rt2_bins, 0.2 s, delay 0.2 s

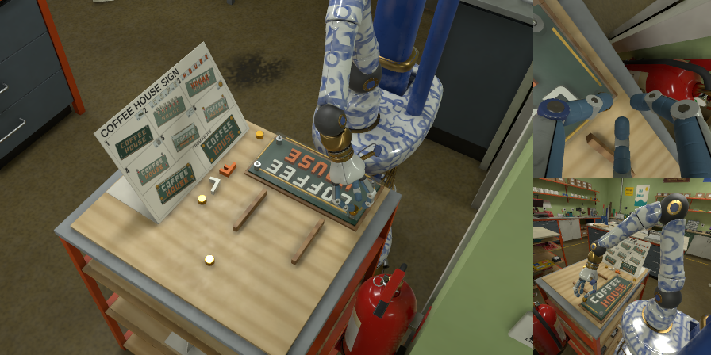R 422 179 102, 6 46 -89, 89 38 25, 24, tips 0 -21 144, 16 10 144, -17 10 144. Base. Camera 1220 398 1209, -53 -33 -79, -54 84 1

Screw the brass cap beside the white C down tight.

0 128 127 128 113 110 179 192 128 125 129 133 131 130 125 130 130 128 128 128
